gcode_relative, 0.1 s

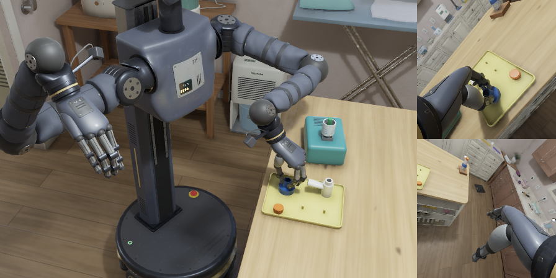R 355 -497 350, 0 0 -100, 100 0 0, 96, tips 15 -12 123, 21 106 124, 4 106 125, -13 107 122, -28 104 102. L 528 -19 42, 0 0 -100, -99 -17 0, 15, tips 16 -31 124, 24 -60 125, 6 -63 126, -10 -40 60, -21 -40 54. Base. Camera 1016 -874 966, -53 57 -62, 73 68 -1

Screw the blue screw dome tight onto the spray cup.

T2 G91 G1 X-0.1 Y1.0 Z8.9 A0.0 B0.0 C0.3 S0.0
T2 M100 (little) -0.3 -0.9 -0.9
